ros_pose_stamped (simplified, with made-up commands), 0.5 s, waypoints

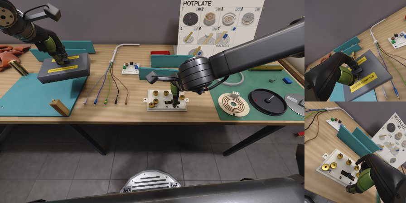R 411 -119 915, -1 -1 -100, 100 -9 -1, 51, tips 15 2 124, 15 92 125, 6 44 74, -10 40 66, -21 39 59. L 528 298 1025, 0 0 -100, -98 -17 0, 9, tips 16 -35 124, 24 -59 125, 7 -59 125, -10 -43 56, -22 -41 51. Base. Head -5 53. Camera 96 -5 1299, 60 -5 -80, -8 -100 0
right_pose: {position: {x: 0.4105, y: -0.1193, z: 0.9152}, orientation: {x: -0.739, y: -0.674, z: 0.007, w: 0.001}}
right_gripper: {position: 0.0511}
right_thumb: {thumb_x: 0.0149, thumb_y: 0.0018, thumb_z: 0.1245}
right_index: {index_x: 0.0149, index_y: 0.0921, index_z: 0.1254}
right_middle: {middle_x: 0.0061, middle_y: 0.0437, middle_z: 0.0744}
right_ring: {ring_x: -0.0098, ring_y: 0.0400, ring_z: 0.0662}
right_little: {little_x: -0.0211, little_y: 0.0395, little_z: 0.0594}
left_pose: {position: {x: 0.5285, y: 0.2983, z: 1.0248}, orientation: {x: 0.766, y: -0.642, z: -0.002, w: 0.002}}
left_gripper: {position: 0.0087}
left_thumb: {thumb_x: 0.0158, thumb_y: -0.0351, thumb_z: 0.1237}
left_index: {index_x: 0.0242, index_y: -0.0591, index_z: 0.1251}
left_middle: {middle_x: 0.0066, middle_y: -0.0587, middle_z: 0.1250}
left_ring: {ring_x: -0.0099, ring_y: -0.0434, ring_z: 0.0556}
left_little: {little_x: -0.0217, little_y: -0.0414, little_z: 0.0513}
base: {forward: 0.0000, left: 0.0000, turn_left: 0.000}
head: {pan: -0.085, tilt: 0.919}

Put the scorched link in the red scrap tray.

right_pose: {position: {x: 0.4114, y: -0.1204, z: 0.9058}, orientation: {x: -0.739, y: -0.674, z: 0.007, w: 0.002}}
right_gripper: {position: 0.0231}
right_thumb: {thumb_x: 0.0149, thumb_y: 0.0211, thumb_z: 0.1246}
right_index: {index_x: 0.0150, index_y: 0.0743, index_z: 0.1253}
right_middle: {middle_x: 0.0061, middle_y: 0.0437, middle_z: 0.0742}
right_ring: {ring_x: -0.0098, ring_y: 0.0399, ring_z: 0.0662}
right_little: {little_x: -0.0209, little_y: 0.0395, little_z: 0.0595}
left_pose: {position: {x: 0.5285, y: 0.2981, z: 1.0251}, orientation: {x: 0.766, y: -0.642, z: -0.002, w: 0.002}}
left_gripper: {position: 0.0000}
left_thumb: {thumb_x: 0.0165, thumb_y: -0.0531, thumb_z: 0.1168}
left_index: {index_x: 0.0224, index_y: -0.0515, index_z: 0.1225}
left_middle: {middle_x: 0.0058, middle_y: -0.0478, middle_z: 0.1200}
left_ring: {ring_x: -0.0101, ring_y: -0.0437, ring_z: 0.0553}
left_little: {little_x: -0.0213, little_y: -0.0414, little_z: 0.0513}
base: {forward: -0.0001, left: -0.0002, turn_left: 0.000}
